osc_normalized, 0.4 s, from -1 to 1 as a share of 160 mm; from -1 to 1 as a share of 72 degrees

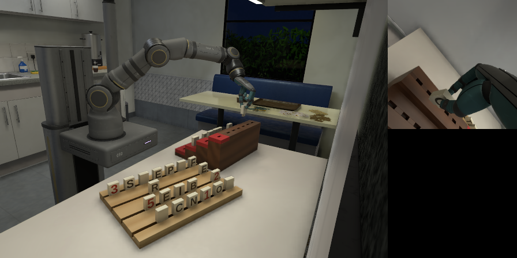R 512 324 1046, -3 -21 -98, 98 -19 2, 3, tips 13 29 104, 13 50 105, 5 38 53. Base. Camera 842 -627 1274, -48 81 -32, 85 52 4

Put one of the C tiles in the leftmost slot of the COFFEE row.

[-0.086, 0.148, -0.120, 0.005, 0.001, 0.006, 1.00, 0.000, 0.000, 0.000, 0.000, 0.000, 0.000, 0.000, 0.000, 0.000, 0.000, 0.000, 0.000]
